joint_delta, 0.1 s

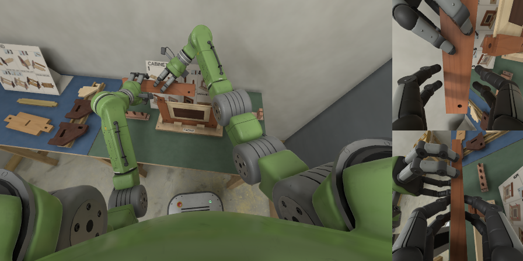R joints -13 43 33 27 97 -129 96, 600 115 317, -25 72 -65, 84 -18 -51, 15, tips 18 -15 146, 18 16 146, -18 16 146, -18 -16 145. L joints 7 -22 52 98 42 -85 8, 605 189 318, 83 -19 -52, -51 12 -85, 63, tips 19 40 146, 18 -40 146, -18 -39 146, -18 39 146. Torso joints 790. Base. Head -5 62. Camera 99 -4 817, 47 -4 -88, -8 -100 0

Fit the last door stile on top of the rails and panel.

R500499502501501499501485t500532481i500457471m500457471r500541473 L510472515526513481512478t500488500i500512500m500512500r500488500 B500500500
